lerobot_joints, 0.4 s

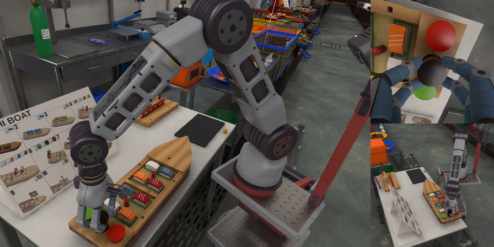R joints 18 32 105 1 43 -53, 796 -167 928, -1 1 -100, 82 57 0, 27, tips 19 -22 146, 18 21 146, -18 21 146, -18 -22 146. Torso joints 413. Base. Camera 956 265 1507, -62 -59 -52, -73 68 10
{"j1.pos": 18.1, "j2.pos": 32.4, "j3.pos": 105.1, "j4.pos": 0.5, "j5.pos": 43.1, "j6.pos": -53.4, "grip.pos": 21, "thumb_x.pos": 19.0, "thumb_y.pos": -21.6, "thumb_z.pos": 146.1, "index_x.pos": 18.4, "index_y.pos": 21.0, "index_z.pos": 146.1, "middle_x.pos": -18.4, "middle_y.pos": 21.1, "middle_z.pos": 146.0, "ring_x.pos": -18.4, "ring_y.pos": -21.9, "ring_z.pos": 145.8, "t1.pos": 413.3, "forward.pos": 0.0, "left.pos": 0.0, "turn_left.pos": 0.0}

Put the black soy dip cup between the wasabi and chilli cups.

{"j1.pos": 18.1, "j2.pos": 34.3, "j3.pos": 105.7, "j4.pos": 0.5, "j5.pos": 40.6, "j6.pos": -53.5, "grip.pos": 22, "thumb_x.pos": 19.0, "thumb_y.pos": -22.6, "thumb_z.pos": 146.1, "index_x.pos": 18.4, "index_y.pos": 22.0, "index_z.pos": 146.0, "middle_x.pos": -18.4, "middle_y.pos": 22.1, "middle_z.pos": 145.9, "ring_x.pos": -18.4, "ring_y.pos": -23.0, "ring_z.pos": 145.8, "t1.pos": 413.3, "forward.pos": 0.0, "left.pos": -0.1, "turn_left.pos": 0.0}
